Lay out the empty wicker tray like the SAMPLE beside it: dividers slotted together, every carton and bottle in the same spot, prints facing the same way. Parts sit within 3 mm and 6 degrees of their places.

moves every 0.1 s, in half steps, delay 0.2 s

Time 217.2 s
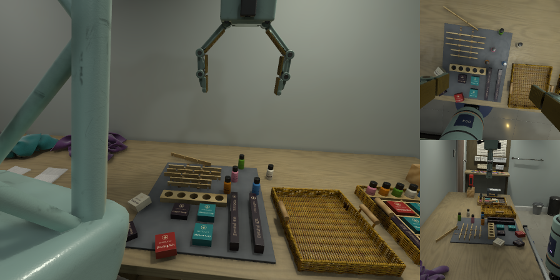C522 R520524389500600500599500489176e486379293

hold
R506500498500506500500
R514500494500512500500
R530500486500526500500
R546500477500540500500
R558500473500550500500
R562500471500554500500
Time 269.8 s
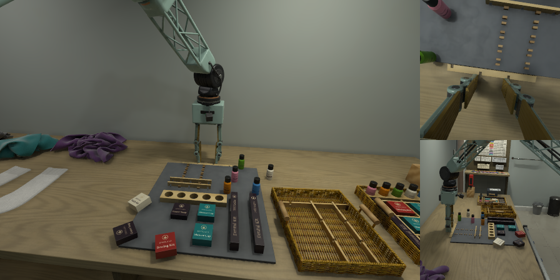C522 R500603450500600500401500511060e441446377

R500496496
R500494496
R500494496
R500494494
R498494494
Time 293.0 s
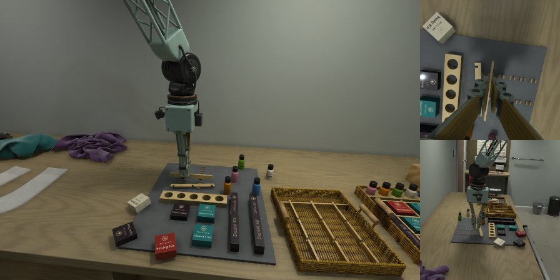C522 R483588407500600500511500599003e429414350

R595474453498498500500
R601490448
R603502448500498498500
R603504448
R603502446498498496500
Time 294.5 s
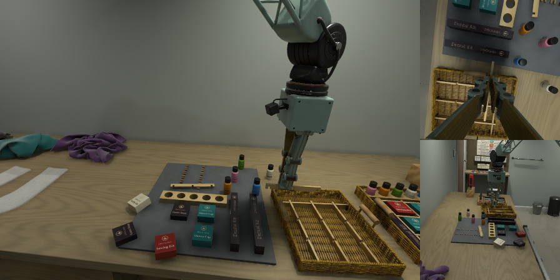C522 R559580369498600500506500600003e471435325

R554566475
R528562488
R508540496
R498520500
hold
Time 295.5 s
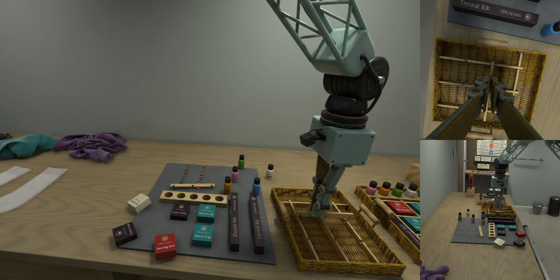C522 R574594362499600500505500600003e482447324

R498504500
R498508500
R500510500
R500510500
R500512500
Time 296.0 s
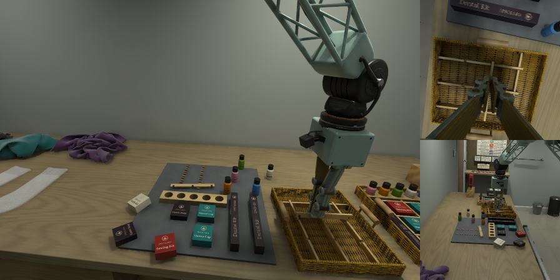C522 R573596362499600500505500600003e482447324

R498512500500500498500
R498512500
R500510500
R502512500
R500510500
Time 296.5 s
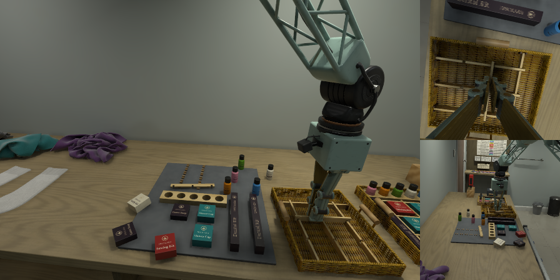C522 R573599362500600500505500600003e482448324

R500506500
R500502500
R500502500
R500502500500500500510
R500502500500500500507
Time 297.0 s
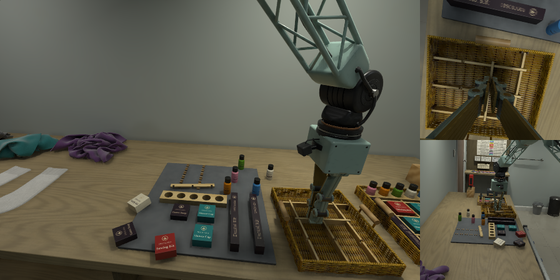C522 R573600362500600500505500600003e483449325

hold
hold
hold
hold
R500484500
R496466502500500500513
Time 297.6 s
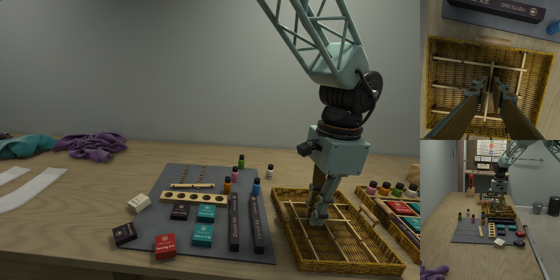C522 R573601362500600500505500600013e483449325

R482438508
R464422517500498500500
R440424527
R422446533498498502500
R409474541
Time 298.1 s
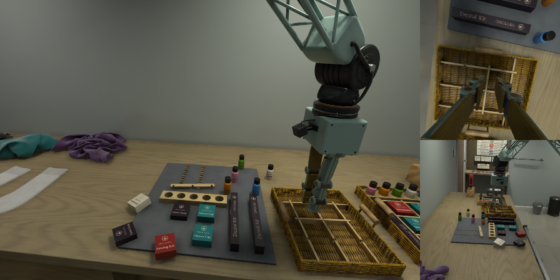C522 R564584366501600500504499600026e474437324

R403490543498498504500
R399498546500498504500
R401500545500496504500
R401500543
R401502543500498504500
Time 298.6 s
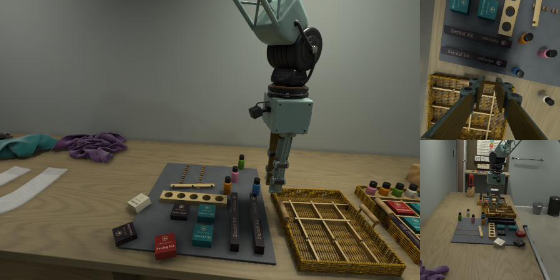C522 R541581376501600500502500600026e458424330

R401500543500498504500
R401500545
R401504545500498504500
R401508543
R403518543500496504500
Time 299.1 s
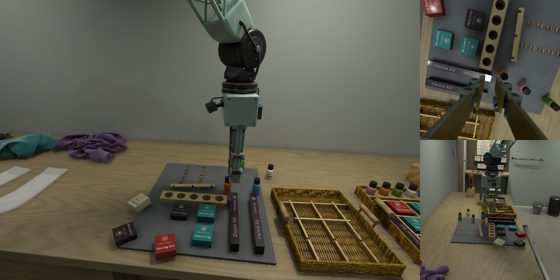C522 R514582388501600500500500600026e444416337

R407526543
R409534541
R415536537502498504500
R434528529
R458518519
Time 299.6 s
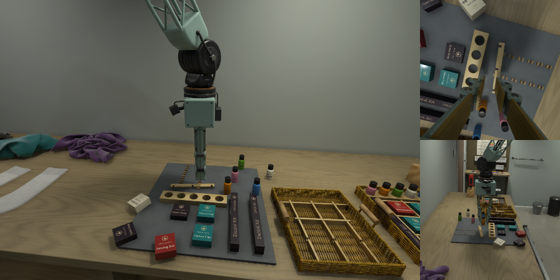C522 R487590400501600499498501600026e433414346

R480508508
hold
R500500500
hold
R500504500500500500500
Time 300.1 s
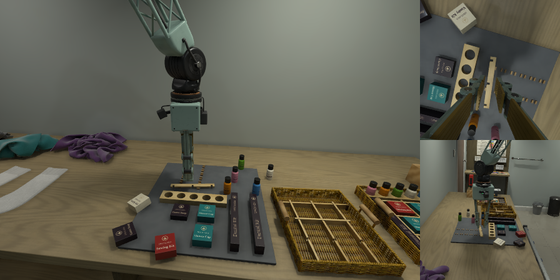C522 R483591401500600500498500600026e431415348

R498516502
R494532502
R496538502
R498536500
R500526500
